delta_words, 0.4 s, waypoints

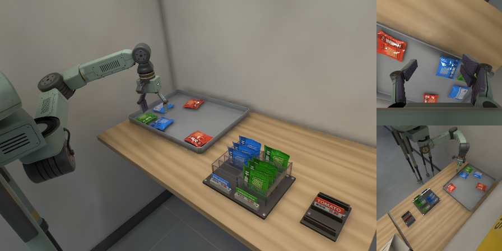R -204 481 931, 2 100 -2, -94 2 35, 96. Base. Camera 1438, -7 53 85, 99 12 0

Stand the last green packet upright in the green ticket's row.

R left 97 down 14 away 116 tipaway 1 cw 23
